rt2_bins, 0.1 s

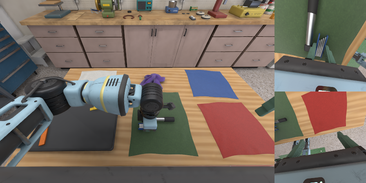R 323 -410 1098, 0 -1 -100, 0 -100 1, 110. L 373 -47 888, 0 -1 -100, -100 2 0, 27. Base. Head 0 49. Camera 169 0 1357, 66 0 -75, 0 -100 0

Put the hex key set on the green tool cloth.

0 128 128 128 128 128 128 0 127 127 127 128 128 128 255 128 128 128 128 128
